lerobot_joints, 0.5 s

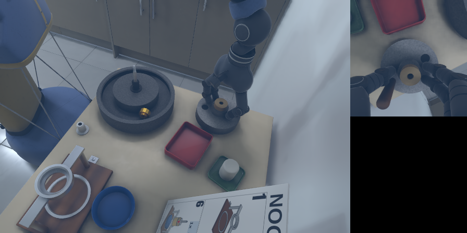R joints -50 145 35 84 -64 34 6, 869 -435 59, 0 0 -100, -57 82 0, 55, tips 0 -39 176, 15 38 178, -15 38 178. Torso joints 454. Camera 678 -870 577, 7 60 -80, 100 -2 8
{"j1.pos": -50.0, "j2.pos": 145.1, "j3.pos": 34.7, "j4.pos": 83.9, "j5.pos": -64.0, "j6.pos": 34.4, "j7.pos": 6.2, "grip.pos": 36, "thumb_x.pos": 0.0, "thumb_y.pos": -38.8, "thumb_z.pos": 176.0, "index_x.pos": 15.2, "index_y.pos": 37.9, "index_z.pos": 177.8, "middle_x.pos": -15.2, "middle_y.pos": 38.5, "middle_z.pos": 178.2, "t1.pos": 454.2}

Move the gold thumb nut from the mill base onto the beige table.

{"j1.pos": -46.8, "j2.pos": 146.6, "j3.pos": 35.0, "j4.pos": 82.0, "j5.pos": -69.5, "j6.pos": 37.6, "j7.pos": -2.2, "grip.pos": 36, "thumb_x.pos": 0.0, "thumb_y.pos": -38.1, "thumb_z.pos": 176.1, "index_x.pos": 15.2, "index_y.pos": 35.9, "index_z.pos": 177.8, "middle_x.pos": -15.2, "middle_y.pos": 36.4, "middle_z.pos": 178.2, "t1.pos": 453.9}
